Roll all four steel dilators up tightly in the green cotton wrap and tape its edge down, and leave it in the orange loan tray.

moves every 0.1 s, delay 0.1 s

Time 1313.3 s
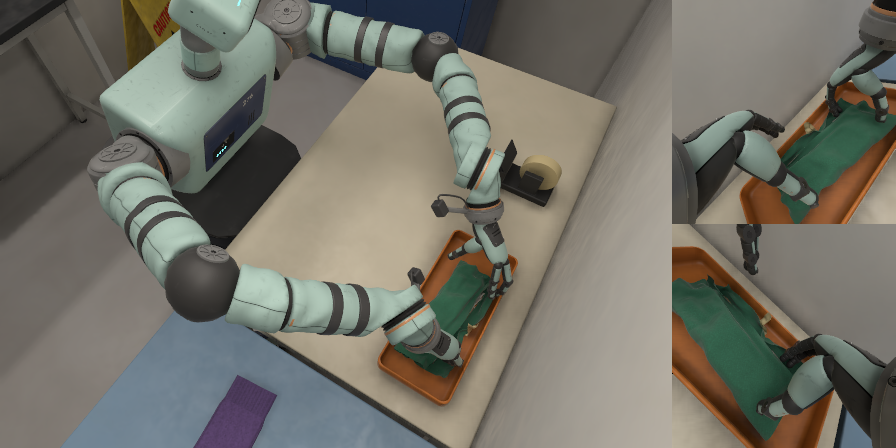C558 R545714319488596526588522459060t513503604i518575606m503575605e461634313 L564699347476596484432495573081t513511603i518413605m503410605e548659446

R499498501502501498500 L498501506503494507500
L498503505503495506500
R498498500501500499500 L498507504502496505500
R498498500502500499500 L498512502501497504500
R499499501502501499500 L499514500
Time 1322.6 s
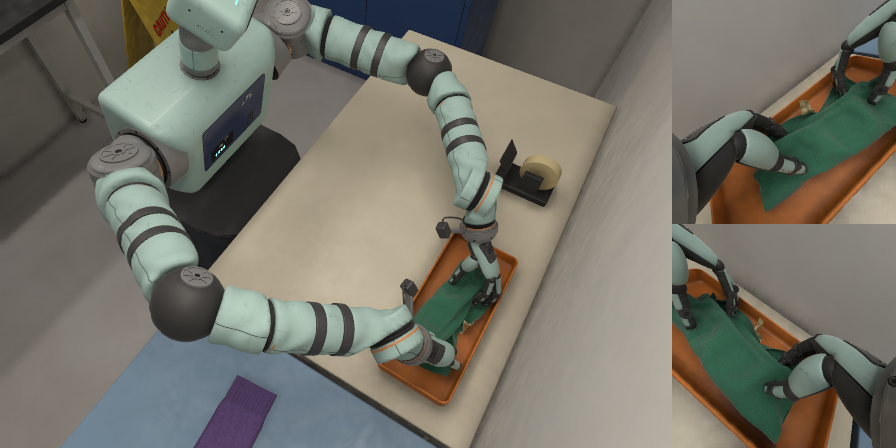C558 R544714319497592539589521459033t517524606i518563606m503578606e457639308 L563714348465593485426483565049t516481608i519427606m504412606e547666443

Rm500508500
Ri499493499m500509500
Ri498494499m500509500
Rt497510498i498495499m500509499
Rt496514497i499496499m500509499
Ri500497499m500509499
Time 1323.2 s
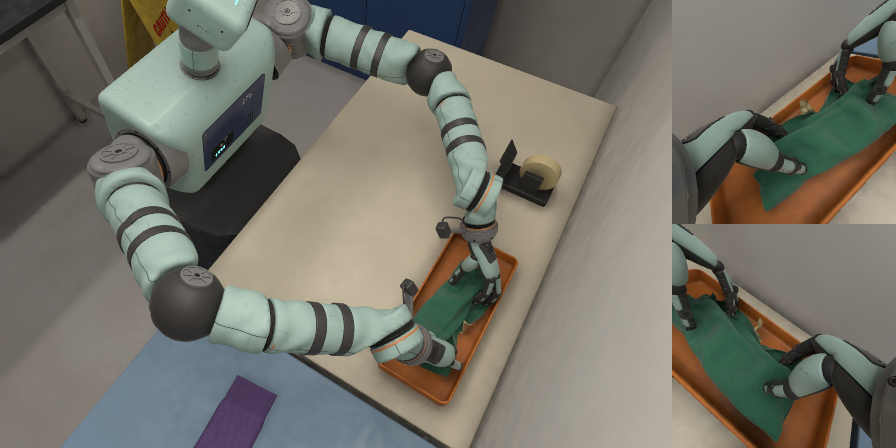C558 R544714319497592539589520459036t517525606i517562606m504584606e457639308 L563714348465593485426483565049t516481608i519427606m504412606e547666443

Rt497514497i502498499m500509498
Ri503496499m500508498
hold
Rt494501499i500494499m500495501
Rt492499499i499492499
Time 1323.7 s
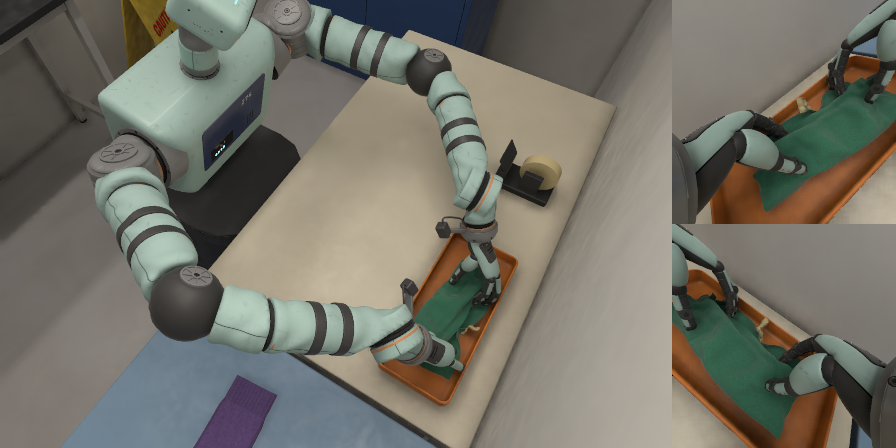C558 R544714319497592539589521459040t516528606i519565606m504596603e457639308 L563714348465593485426483565049t516481608i519427606m504412606e547666443

Rt491497499i498492499
Rt492499499m499495502
Rt494502498i499493499m499495502
Rt496508498i500493499m498495502
Lt498492499
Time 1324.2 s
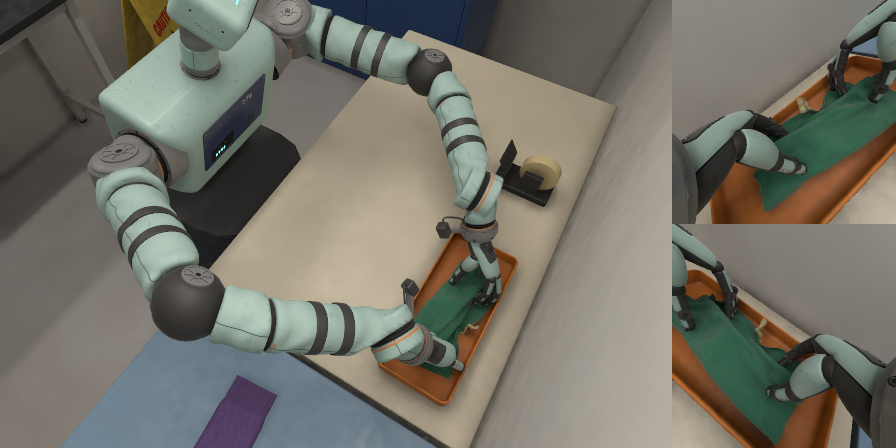C558 R545714319498592539589520458041t511523606i517562605m504591605e457639308 L563714348465592485426483565049t516481608i519427606m504412606e547666443

R498502501500500501500
Rt499514497i502498500m500499500
Ri502497500m500499500
Rt499514497i502495499m500499499
Rt498514497i501491499
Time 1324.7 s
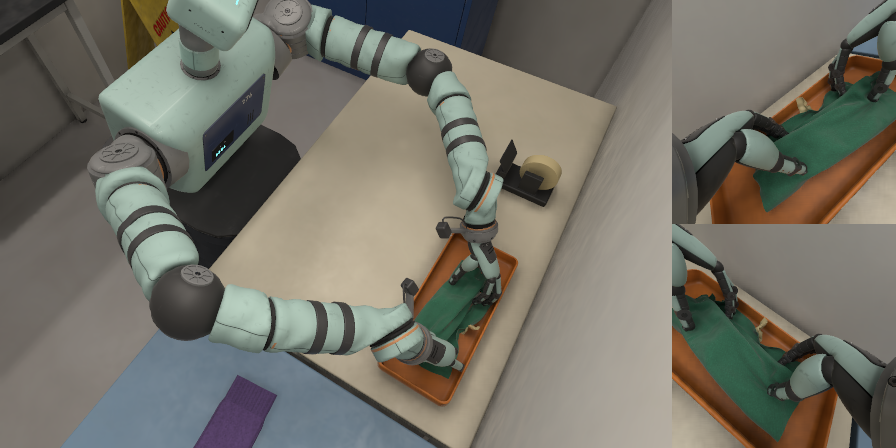C558 R544714319498592539589520458038t511527606i518565606m504590605e457639308 L563714348465593485426483565049t516481608i519427606m504412606e547666443

Rt498514497i501491499m499500500
Rt497514496
hold
hold
R498503502 L497503502
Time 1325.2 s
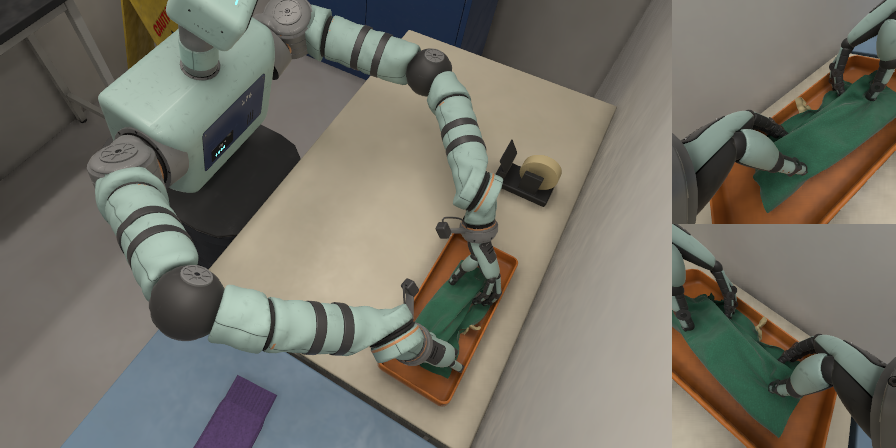C558 R544714318497592539588520458037t511529606i519567606m503589605e457639308 L563714348465593485426483565049t516481608i518428606m504412606e547666443

R497503503 L494503504e501498502
R496503504 L493503505
R496502504 L493503505t498493499
R496502503 L492503504
R497501503 L492502504
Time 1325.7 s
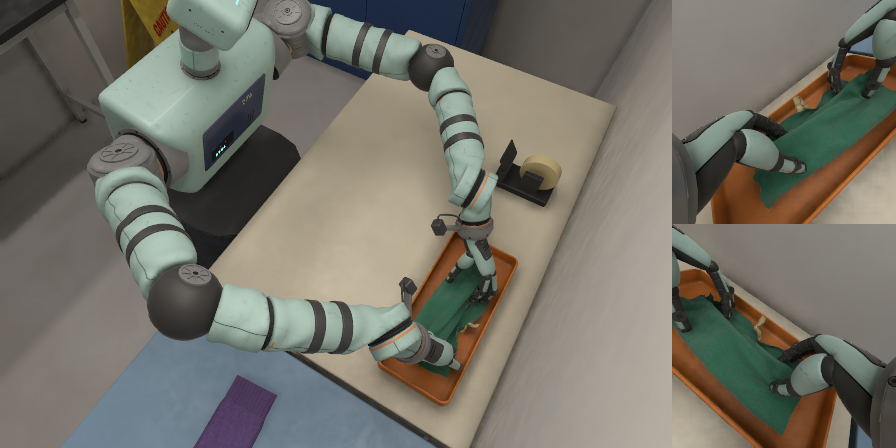C558 R544714319497592539588520458036t510530605i520568606m503589605e456638308 L562714349465593485426483565048t516479608i518425606m504412606e548665445

R498498503 L495499503
R499495502 L497496501
R499490501 L498493500
R499485501 L499489501
R497481502t500499500m501500500 L498483502
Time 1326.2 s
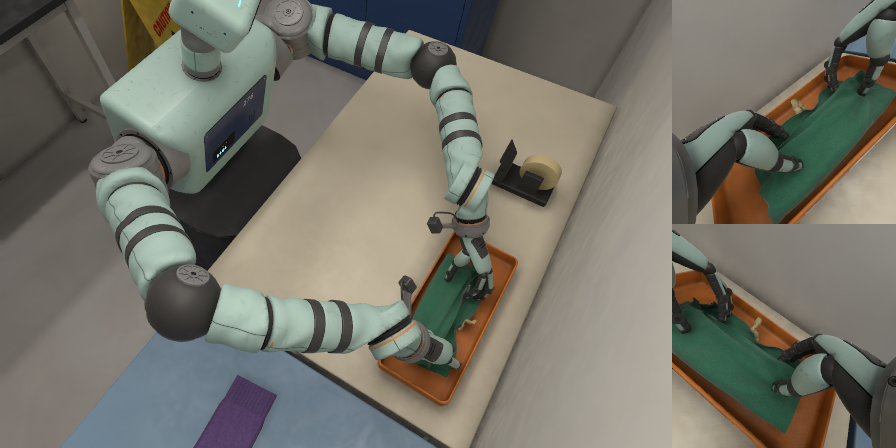C558 R543711319497592539588521458026t508536603i520561606m503589605e455636308 L560712350465593485426482565041t514474607i518430606m504412606e548663446

R495479500t500495501 L498480503
R493480494 L501480505
R491482488 L503480508
R490484485t500499500 L504481510
R490486486t500499500 L505483510
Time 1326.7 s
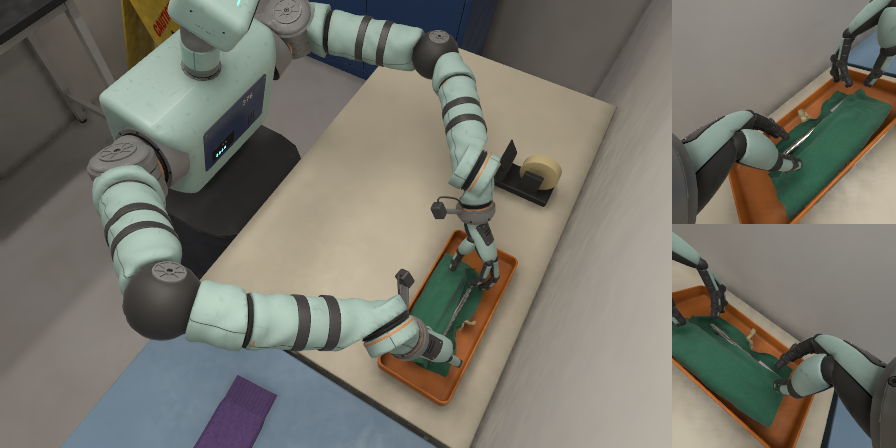C558 R541702317497592539589520458027t508534604i519557605m504589605e450633306 L560703352465593485426483565040t514474607i518430606m504412606e549659448

R493492492 L503489507
R497497498
hold
hold
hold
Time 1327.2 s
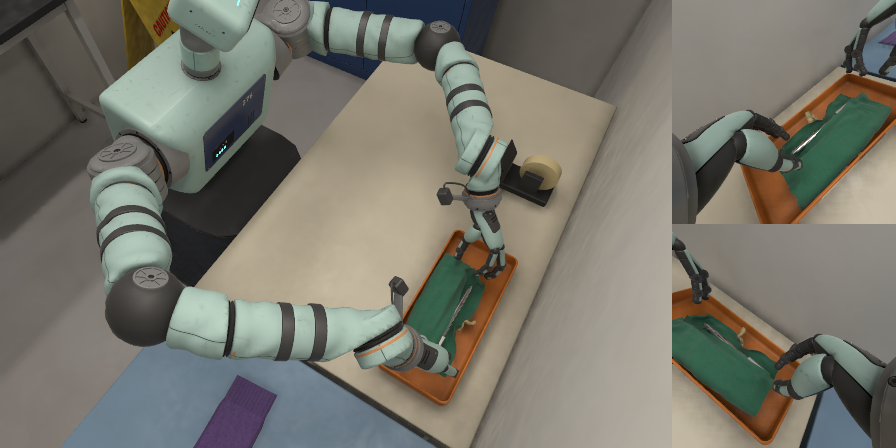C558 R538699312497592539589520458028t508533604i519557605m504589605e447632305 L562698354465593485426483565040t514474607i518430606m504412606e550656451

Lt499503500i499493500
Lt500502499i499494500
Lt500503499
Lt497518500i500496500
hold
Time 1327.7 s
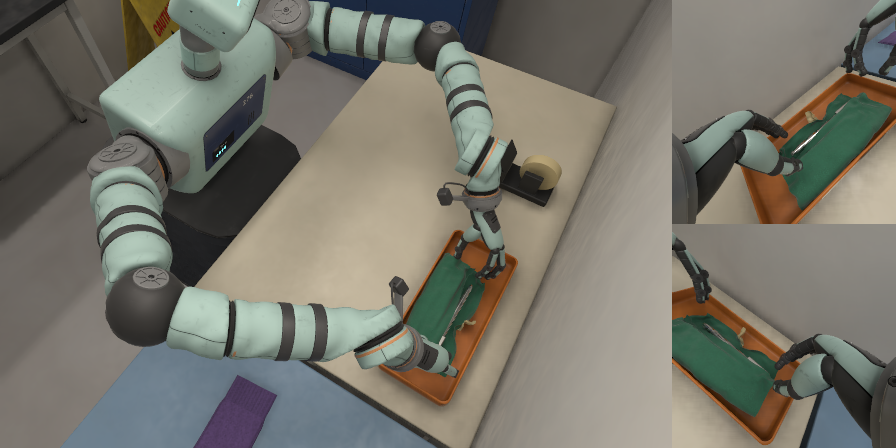C558 R538699312497592539589521458028t508533604i519557605m504589605e447632305 L562698354465593485426482565045t514476606i517425606m504412606e549656451

Lt497518500i500497500
Lt498518498i500497500
Lt498518497i500497500
Lt498517496i500497500
Lt498516494i500496499
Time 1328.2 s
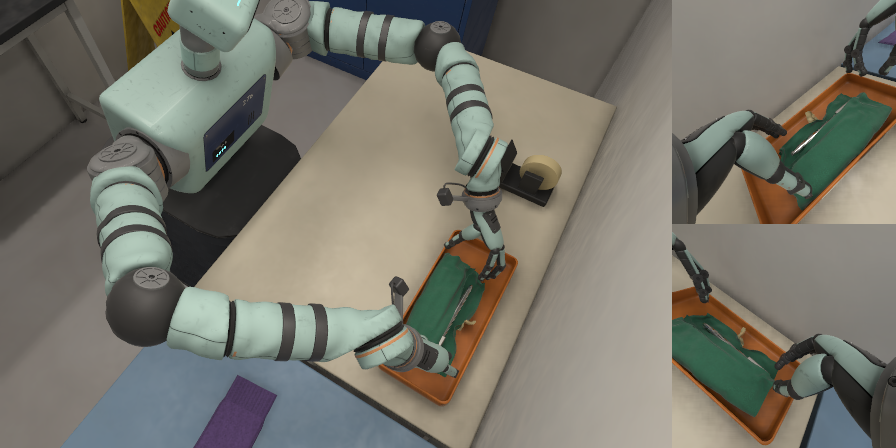C558 R538699312497592539589521458028t508533604i519557605m504589605e447632305 L562699354465593485426482565076t510504605i518419606m504412606e550656451

Lt498515494i500495499
Lt498513494i500494498
Rt500495500i498506500m500499500 Li500496499
Rt500494500i498509501
Rt497485502i498509501
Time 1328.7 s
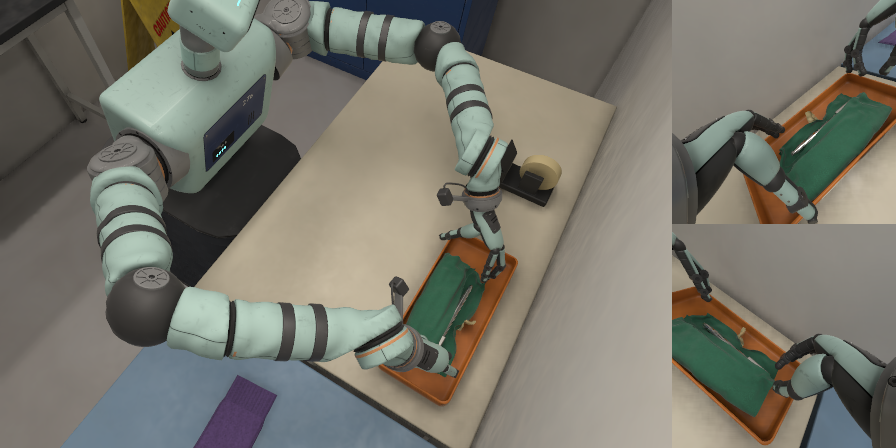C558 R538699312497592539589521458030t508531604i519559605m504589605e447632305 L562699354465593485426482565081t507519599i518414605m504412606e550656451

Rt496483502i499509501
Rt496483501i500508500
Rt497482499i500507500
Rt497482498i500505500
Rt497482497i500503500
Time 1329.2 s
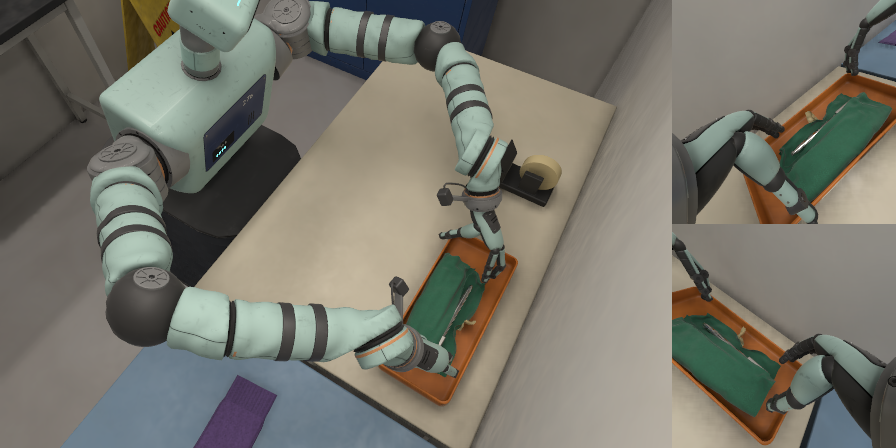C558 R538699312497592539589521458062t503506605i517573606m504589605e447632305 L562699354465593485426482565081t507521598i518412605m504412606e550656451

Rt497483496i500503500
Rt498486496
Rt498489496i500502500
Rt499491496i500502500
Rt499492496
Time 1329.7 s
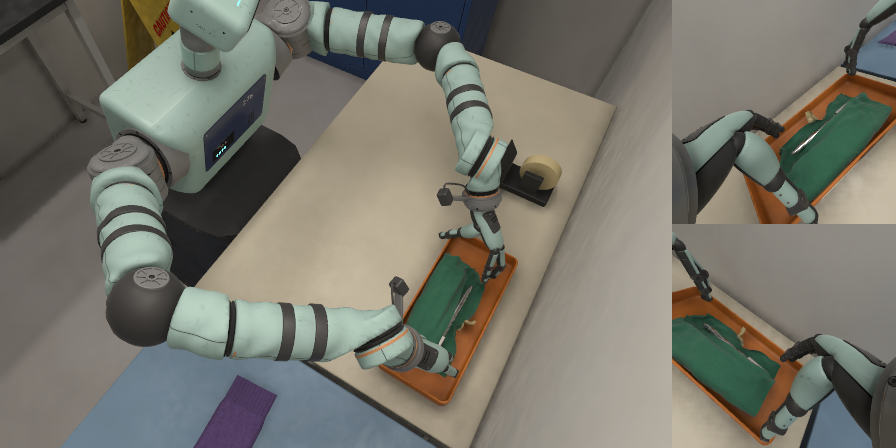C558 R538699312497592539589521458081t500487600i518576606m504589605e447632305 L562699354465593485426482565081t507521598i518412605m504412606e550656451

R499498502t499492496e506499503 L499499501
R501500506498499501500t498495497i500502500 L497501498502499498500
R504500511495498501500t499497498 L495503495505499496500
R505501513494498501500t500498499 L493503493505499496500
R505502514494498502500i500501500 L492504493505498495500
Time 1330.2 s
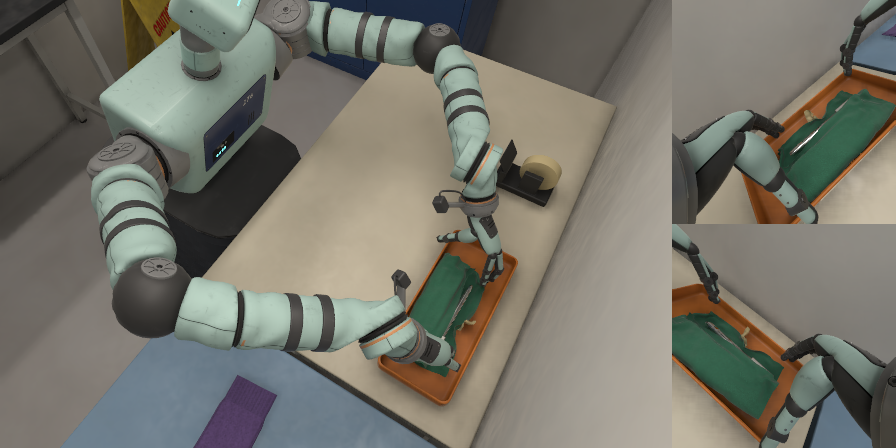C558 R539700315495594535589520459081t498478596i518578606m504589605e449630306 L561700353469594490425482563081t507522598i518412605m504412606e549656448

R505503514494498502500i500501500 L494505493505498495500
R505503514494498502500i500501500 L494508494505499496500
R505505513495498502500i500501500 L494510495503499497500
R504508511496498502500i500501500 L496513497502499498500
R503510508i500502500 L498514498
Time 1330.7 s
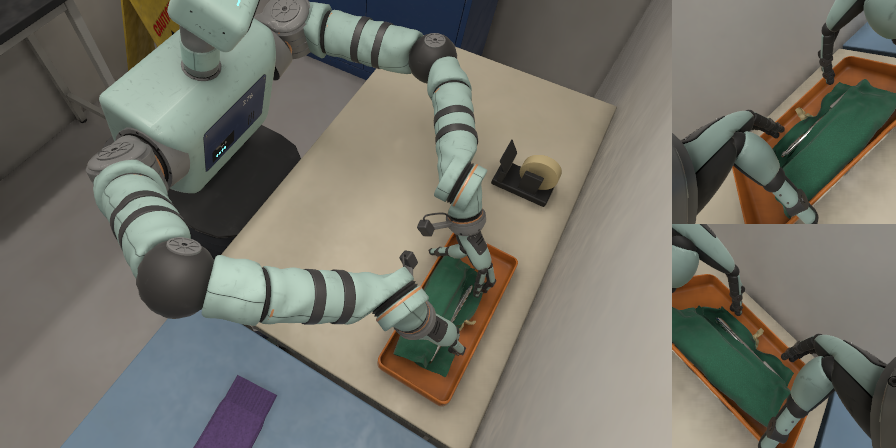C558 R543704322490597524590519461081t499479596i518580606m504589605e457628312 L558706349475597497422482560081t507522598i518412605m504412606e546656439

R502511506 L499512499
R501511505i500502500 L498506500
R500510504i500502500
R499505503i500503499
Ri500504499
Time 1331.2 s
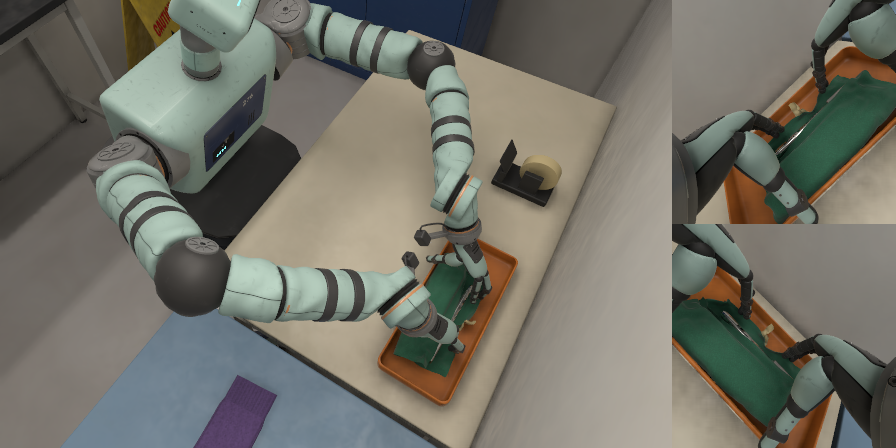C558 R544709324490597524590519461081t499479596i518584606m504589605e460630313 L558710348476597497422482559081t507522597i518412605m504412606e546658439

R499499501i500504499
Ri500502499
Ri500502499 L499500501
R499502500 L499503501
R500507500i500499500 L500506501
